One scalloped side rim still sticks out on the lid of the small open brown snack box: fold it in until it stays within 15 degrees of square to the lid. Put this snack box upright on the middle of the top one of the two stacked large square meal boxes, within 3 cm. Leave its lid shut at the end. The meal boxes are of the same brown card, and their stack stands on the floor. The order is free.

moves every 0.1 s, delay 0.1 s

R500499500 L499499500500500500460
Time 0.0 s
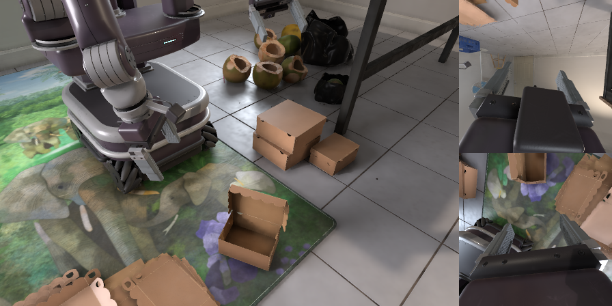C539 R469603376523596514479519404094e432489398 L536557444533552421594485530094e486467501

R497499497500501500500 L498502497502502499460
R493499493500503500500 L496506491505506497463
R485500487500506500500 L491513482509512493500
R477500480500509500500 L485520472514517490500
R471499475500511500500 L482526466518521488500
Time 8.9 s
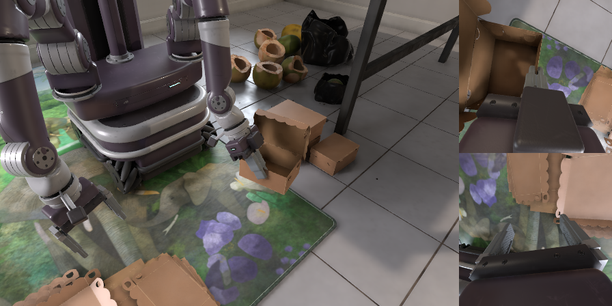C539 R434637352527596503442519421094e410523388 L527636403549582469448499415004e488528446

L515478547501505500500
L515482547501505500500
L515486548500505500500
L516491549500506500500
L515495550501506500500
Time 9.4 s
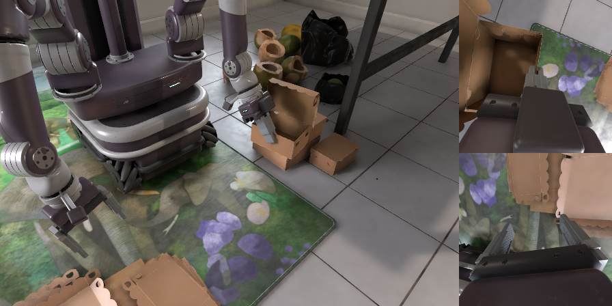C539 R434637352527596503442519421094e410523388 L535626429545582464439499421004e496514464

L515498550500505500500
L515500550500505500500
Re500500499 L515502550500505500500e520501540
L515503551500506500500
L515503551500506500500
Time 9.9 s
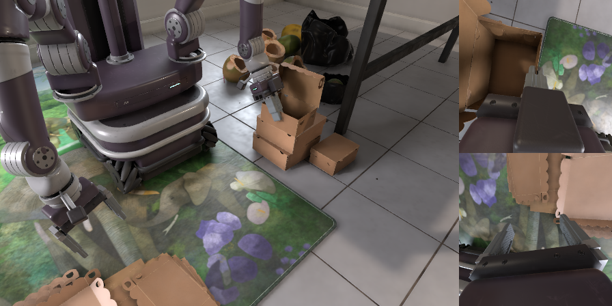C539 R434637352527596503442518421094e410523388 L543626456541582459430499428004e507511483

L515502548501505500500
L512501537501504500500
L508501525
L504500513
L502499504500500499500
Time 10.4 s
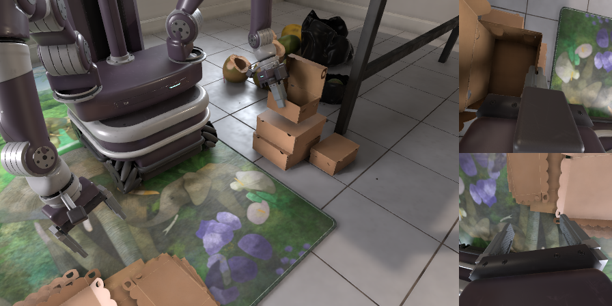C539 R434637352527596503442518421094e410523388 L549627476538582457425499434004e515512502

hold
L500500500
hold
L500501500
L501509499
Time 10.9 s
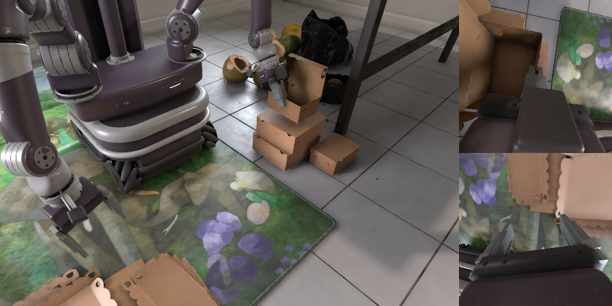C539 R434637352527596503442518421094e410523388 L549627476538582457425500434004e516513503

L501517498
L500516498
L500510499
L500504500
hold
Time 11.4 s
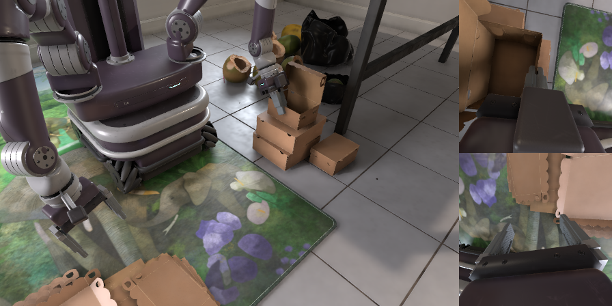C539 R434637352527596503442518421094e410523388 L550634476538582457425500434004e521519502

hold
hold
L500499500500500500536
hold
hold
hold
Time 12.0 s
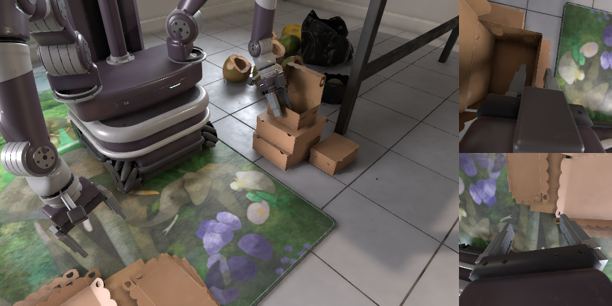C539 R434637352527596503442518421094e410523388 L549634476538582457425500434040e521519502

L500491501500498500500
L501477501500495499500
L504469500500490497500
L508472498500485496500
L511478497500480495500
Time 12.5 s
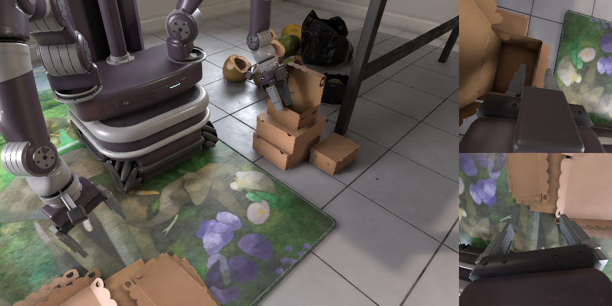C539 R434637352527596503442518421094e410523388 L550626476543581460431501428040e514512501

L515483496500476494500
L516486496500473493500
L516487496500472493500
L515486497500472492500
L514486497500472492500
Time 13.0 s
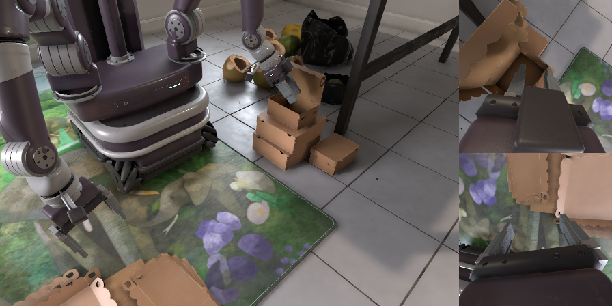C539 R434637352527596503442518421094e410523388 L558617474565575484470506405040e504508490

L515486497501472493500
L514487497501473493500
L513487497500473492500
L513486497500472492500
L512486496500472493500
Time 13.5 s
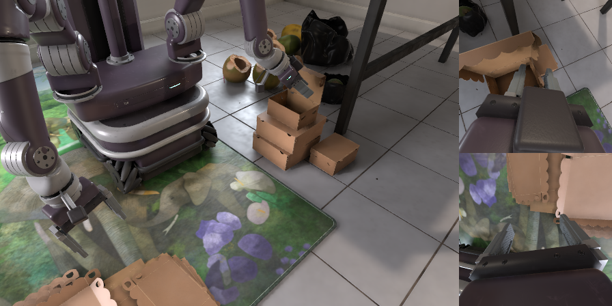C539 R434637352527596503442518421094e410523388 L565610472573565521522506403040e502510478

L511487496500473493500
L509489497500477494500
L506492499500483496500
L503495499500490497500
hold
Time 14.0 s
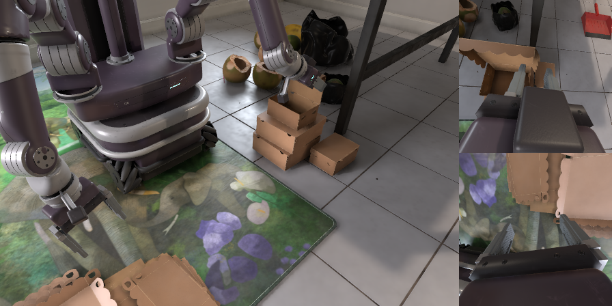C539 R434637352527596503442518421094e410523388 L570604470563559551563500423040e505515469

hold
hold
L506505505
L511511510
L511512511
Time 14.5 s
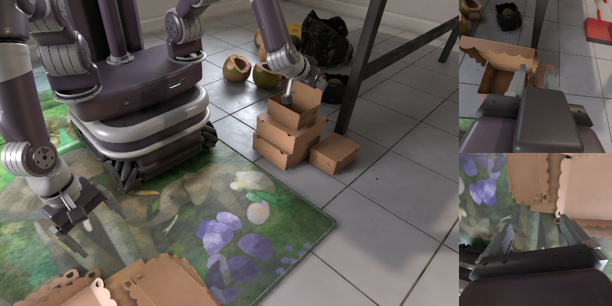C539 R434637352527596503442518421094e410523388 L572604471562558554566500425040e506517469

L509509509
L508507508
L508506507
L505504504
hold
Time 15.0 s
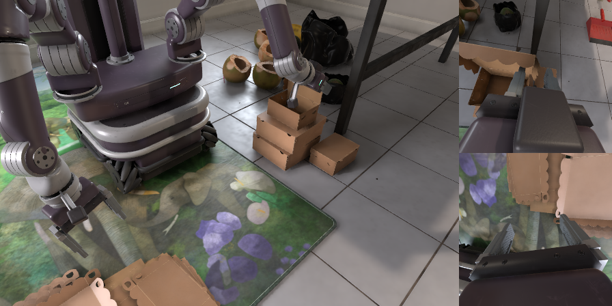C539 R434637352527596503442518421094e410523388 L577609476562558554566500425040e511521470

hold
hold
L497499501500500500466
L496498502
L497498502
hold
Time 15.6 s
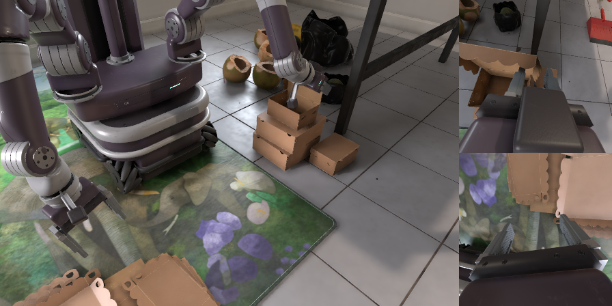C539 R434637352527596503442518421094e410523388 L577610476562558554566500425040e511520470

hold
hold
hold
hold
hold
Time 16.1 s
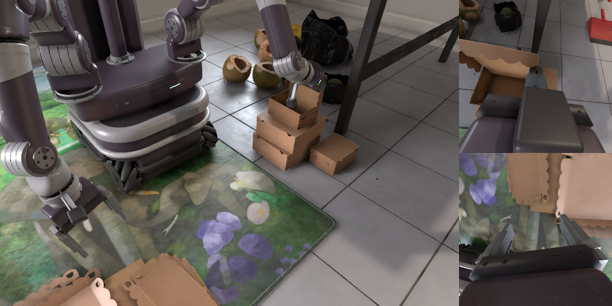C539 R434637352527596503442518421094e410523388 L576610476562558554566500425002e511520470

hold
L500499500500500500528
hold
hold
hold
L495495497
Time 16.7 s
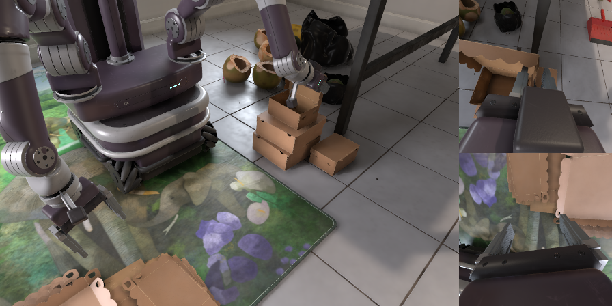C539 R434637352527596503442518421094e410523388 L576609476562558554566500425030e511520470

L487486489
L482477488498500502500
L482469495494499507500
L489470507492499510500
L500478520491500510500
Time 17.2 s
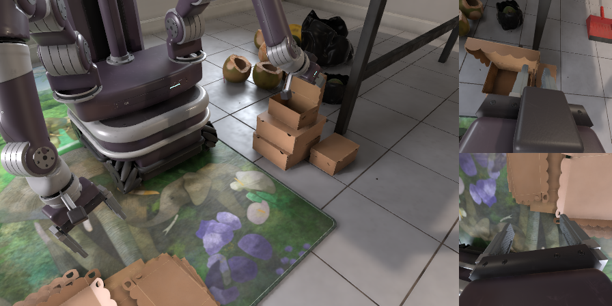C539 R434637352527596503442518421094e410523388 L570600473559562551566500425030e503512473

L509487531491499510500
L515493538492499510500
L516501535493500509500
L513510527494500507500
L509519517495500505500
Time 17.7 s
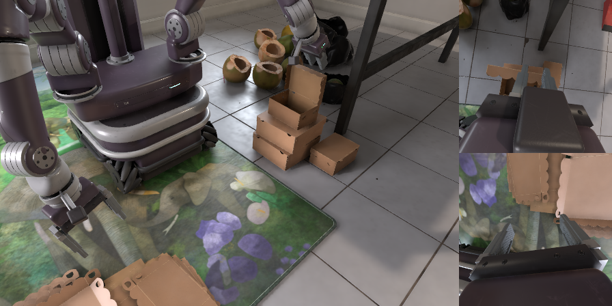C539 R434637352527596503442518421094e410523388 L574595488546579540566500425030e502504489

L506526510496499505500
L503523505497500504500
L501511501498500501500
hold
hold
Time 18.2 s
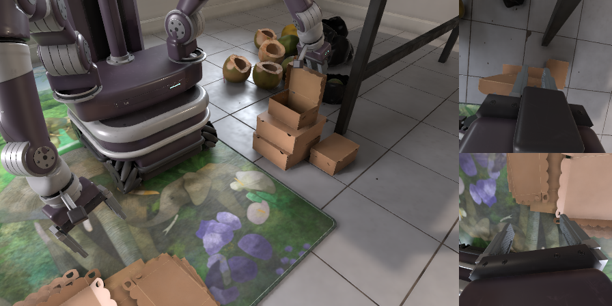C539 R434637352527596503442518421094e410523388 L578605494539585535566500425030e509508491

hold
L491500494
L483500487
L480500484
L480502483
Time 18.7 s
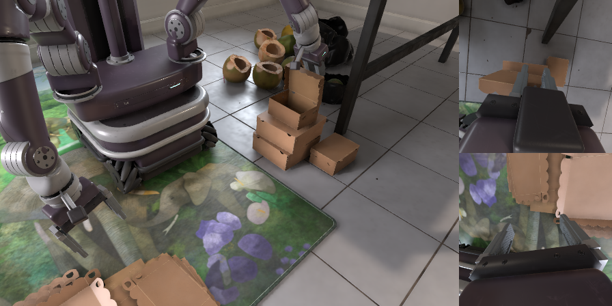C539 R434637352527596503442518421094e410523388 L574605491540585535566500425030e507507490

L479504482
L478507482
L479513483
L482518485500501500500
L485523488
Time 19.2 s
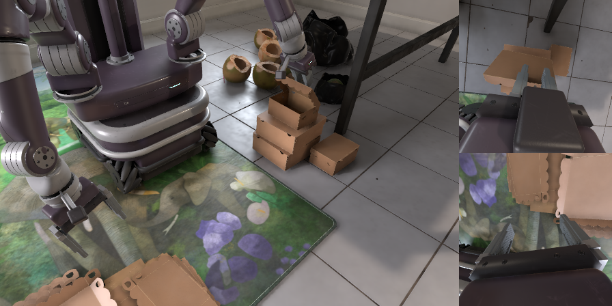C539 R434637352527596503442518421094e410523388 L563609481540585535566500425030e503507484

L488526491
L492523494
L494519496
L496517497
L498514498
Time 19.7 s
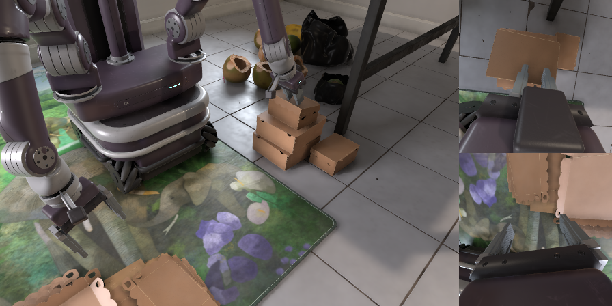C539 R434637352527596503442518421094e410523388 L557622476540585535566500424030e507513477

L499508499
hold
hold
L500487501500500501540
L499473500500500501540
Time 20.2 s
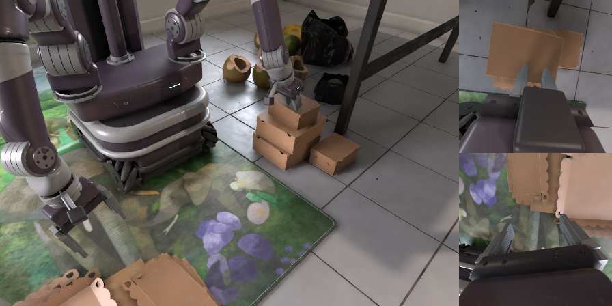C539 R434637352527596503442518421094e410523388 L557625475540585535566499424030e508516475

L494465494500500500540
L488464489500500500524
L483463485
L481464484
L484471487
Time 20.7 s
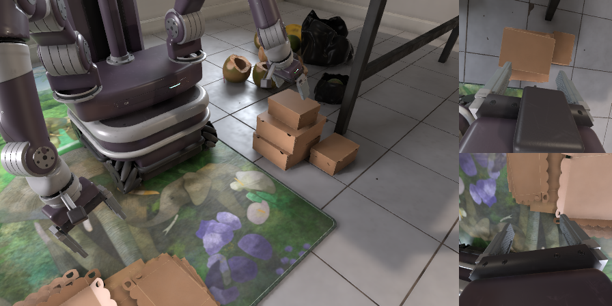C539 R434637352527596503442518421094e410523388 L552608471540585534565499424094e497505480

L489481491
L495491496
L499496499
hold
hold
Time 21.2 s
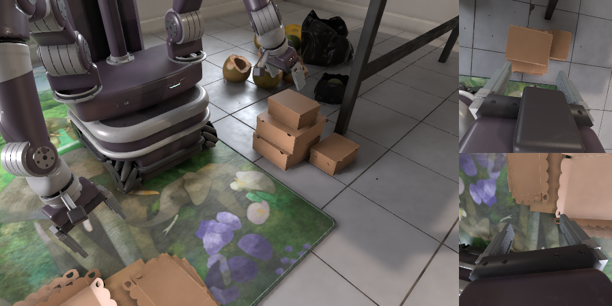C539 R434637352527596503442518421094e410523388 L547599467540585534565500424094e491502482

hold
hold
hold
hold
hold
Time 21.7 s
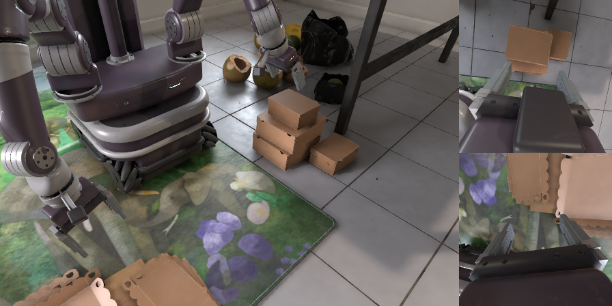C539 R434637352527596503442518421094e410523388 L547599467540585534565500424094e491502482

hold
hold
hold
hold
hold
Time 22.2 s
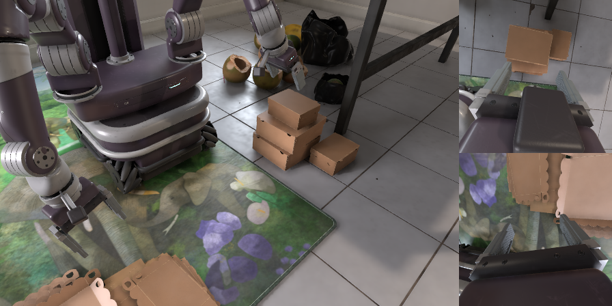C539 R434637352527596503442518421094e410523388 L547599467540585534565500424094e491502482

done
